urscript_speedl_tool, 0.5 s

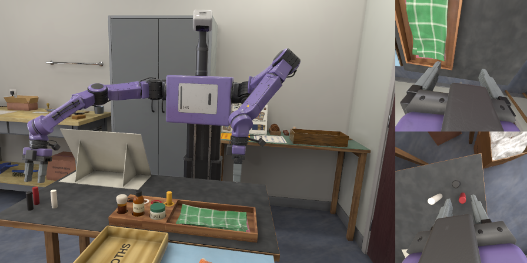R -630 427 1033, -4 96 -27, -99 0 15, 46. L 168 381 1036, 0 100 1, 16 -1 99, 94. Base. Camera 533, 1 20 98, 100 -3 0

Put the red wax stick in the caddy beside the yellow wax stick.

speedl(in_tool([-0.012, 0.004, 0.046, 0.00, 0.00, 0.02]), a=5) # right
rq_move(129) # right
speedl(in_tool([0.000, 0.000, 0.000, 0.00, 0.00, 0.00]), a=5) # left
rq_move(1) # left
set_base([0.000, 0.000, 0.000])
